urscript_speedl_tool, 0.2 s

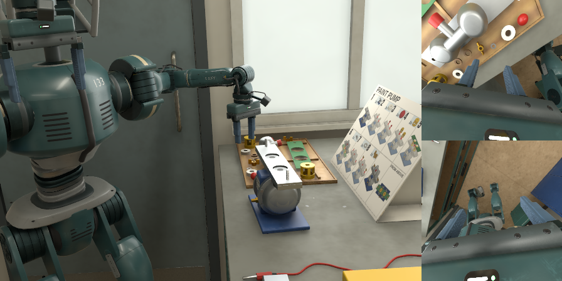R -293 133 748, 0 100 0, -71 0 -70, 110. L 88 443 1360, 0 100 -1, -77 -1 -63, 50. Base. Camera 558, -2 31 95, 100 6 0

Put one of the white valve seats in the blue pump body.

speedl(in_tool([0.000, 0.000, 0.000, 0.00, 0.00, 0.00]), a=5) # right
rq_move(0) # right
speedl(in_tool([-0.167, -0.155, 0.104, 0.02, -0.01, -1.26]), a=5) # left
rq_move(138) # left
set_base([0.000, 0.000, 0.00])
